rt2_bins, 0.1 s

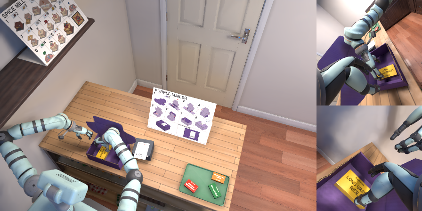R 474 189 970, 0 -1 -100, -10 99 -1, 68, tips 13 -1 104, 18 79 105, 3 80 106. L 438 266 1078, 0 0 -100, -53 85 0, 40, tips 12 -13 104, 18 -65 105, 4 -66 105. Base. Camera -77 -545 2446, 54 30 -79, 46 -89 -3

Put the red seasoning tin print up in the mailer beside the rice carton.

0 129 115 137 128 128 118 38 128 128 128 128 128 128 128 128 128 128 128 128 128 128 128 128 128 128 128 128 128 128 128 128 128 128 128 128
